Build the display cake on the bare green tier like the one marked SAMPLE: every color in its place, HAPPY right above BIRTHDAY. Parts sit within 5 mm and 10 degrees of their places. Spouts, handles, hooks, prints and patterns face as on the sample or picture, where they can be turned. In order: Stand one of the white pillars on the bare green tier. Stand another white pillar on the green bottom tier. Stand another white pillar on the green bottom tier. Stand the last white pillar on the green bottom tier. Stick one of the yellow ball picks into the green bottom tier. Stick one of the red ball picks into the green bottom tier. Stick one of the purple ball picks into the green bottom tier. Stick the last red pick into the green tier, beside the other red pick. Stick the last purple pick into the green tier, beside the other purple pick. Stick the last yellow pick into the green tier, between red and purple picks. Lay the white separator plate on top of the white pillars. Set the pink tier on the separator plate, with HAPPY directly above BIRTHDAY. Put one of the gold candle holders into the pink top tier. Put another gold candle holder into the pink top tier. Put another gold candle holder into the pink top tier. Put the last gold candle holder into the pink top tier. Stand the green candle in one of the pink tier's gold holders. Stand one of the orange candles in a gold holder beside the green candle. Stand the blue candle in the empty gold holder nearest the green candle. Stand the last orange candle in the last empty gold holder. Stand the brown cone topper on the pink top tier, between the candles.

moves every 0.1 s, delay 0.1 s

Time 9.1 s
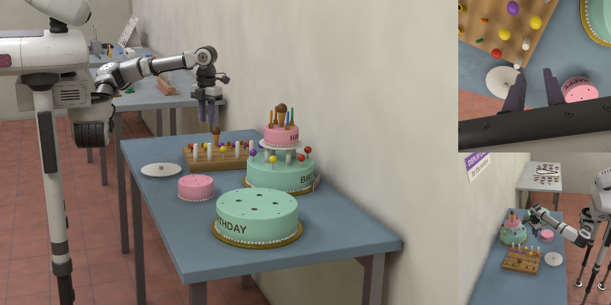C518 R484639743500600500578500438028e398601760

R504545514
R504546513
R504541511501500500500
R502532508
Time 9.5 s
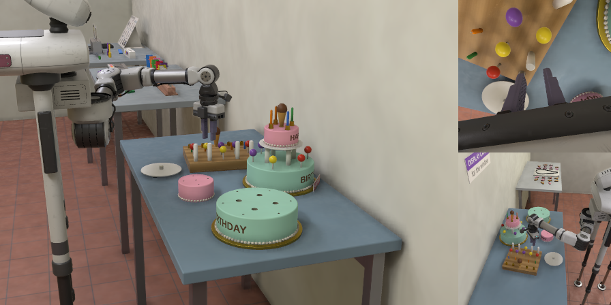C518 R485657749500600500578500438028e397605762

R501523506
R501515503500500500500
R501507501
hold
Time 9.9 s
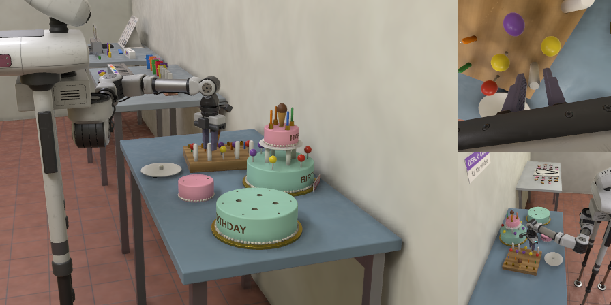C518 R486665751500600500578500438028e397610763

hold
hold
R499500500500500500481
hold
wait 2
